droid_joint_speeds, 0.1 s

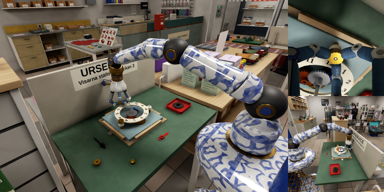R joints -15 61 -5 50 4 69 106, 669 146 63, 0 0 -100, -8 -100 0, 20, tips 0 -18 131, 15 9 131, -16 10 132. Torso joints 523. Base. Camera 11 580 549, 63 -60 -49, -70 -72 -2

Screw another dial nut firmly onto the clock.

[0.03, -0.05, 0.07, 0.05, -0.04, -0.05, -0.30, 0.96, 0.000, -0.028, 0.014, 0.025, 0.020, 0.025, -0.030, 0.029, 0.025, 0.000, 0.000, 0.000, 0.00]
